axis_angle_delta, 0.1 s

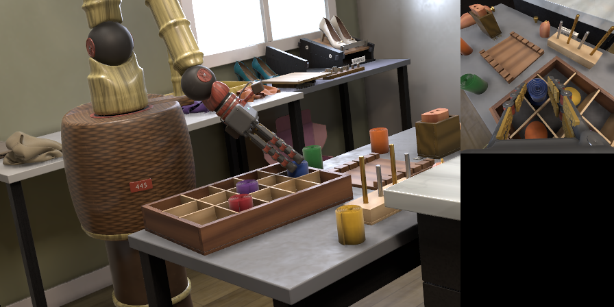R 527 324 97, 25 65 -72, 93 -36 -1, 51. Camera 2051 -202 498, -95 24 -23, 27 95 -14

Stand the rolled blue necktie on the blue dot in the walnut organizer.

position: -0.1 0.0 -0.7; rotation: -0.20 -0.75 -0.63 0.2; gripper: 4.7
